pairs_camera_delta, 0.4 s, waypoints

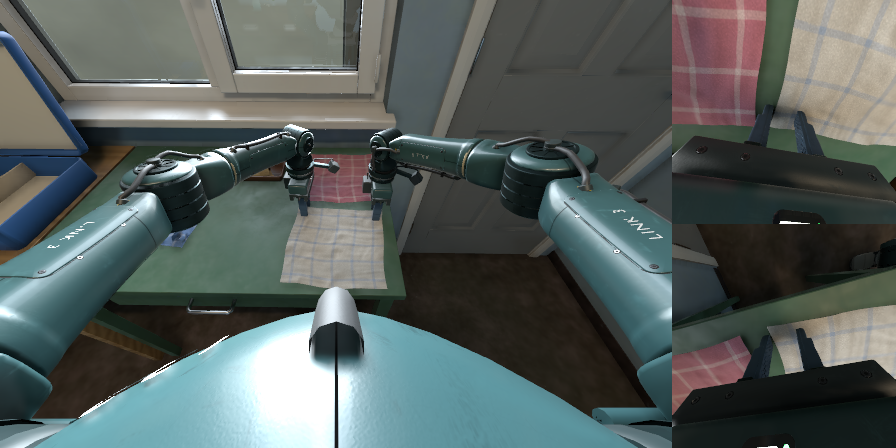R 114 -37 692, 0 68 73, -4 73 -68, 34. L -90 -49 702, 0 68 73, -9 73 -68, 31. Base. Head 0 50. Camera 1267, 0 -65 -76

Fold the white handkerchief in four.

R: position x=+0 y=+8 z=-3 rotation rx=-0.4 ry=+0.0 rz=+0.0 grip=-11 | L: position x=-1 y=+9 z=-3 rotation rx=-0.5 ry=+0.0 rz=+0.0 grip=-11 | base forward=+0 left=+0 turn_left=+0.0
